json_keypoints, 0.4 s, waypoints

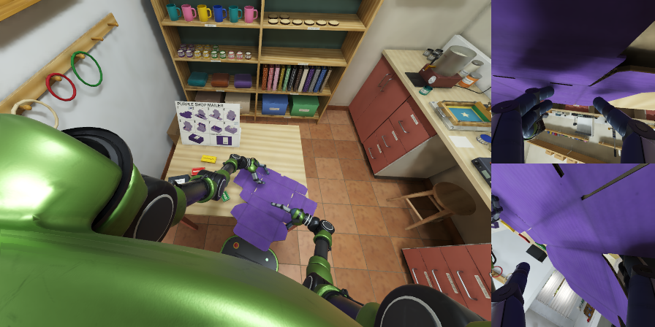R 343 -59 845, -19 80 -56, -59 -55 -59, 126, tips 0 -75 146, 12 74 147, -12 75 146. L 553 82 824, -13 -79 -60, 99 -13 -4, 59, tips 0 39 145, 12 -36 146, -12 -38 147. Base. Camera 89 25 1771, 47 19 -86, 38 -93 0
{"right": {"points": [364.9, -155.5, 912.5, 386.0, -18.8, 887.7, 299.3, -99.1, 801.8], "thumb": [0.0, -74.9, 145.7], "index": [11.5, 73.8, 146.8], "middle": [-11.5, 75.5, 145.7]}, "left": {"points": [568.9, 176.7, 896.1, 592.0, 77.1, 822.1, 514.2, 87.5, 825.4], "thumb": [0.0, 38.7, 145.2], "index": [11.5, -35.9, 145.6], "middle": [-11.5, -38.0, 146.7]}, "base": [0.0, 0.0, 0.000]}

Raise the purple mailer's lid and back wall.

{"right": {"points": [394.5, -171.4, 962.0, 425.1, -35.3, 945.9, 315.6, -97.8, 872.1], "thumb": [0.0, -74.7, 145.9], "index": [11.5, 74.6, 146.8], "middle": [-11.5, 72.5, 147.7]}, "left": {"points": [562.4, 174.6, 888.0, 581.2, 76.5, 814.4, 518.4, 85.0, 814.3], "thumb": [0.0, 39.6, 145.5], "index": [11.5, -18.1, 145.6], "middle": [-11.5, -38.3, 146.0]}, "base": [-0.1, 0.1, 0.000]}
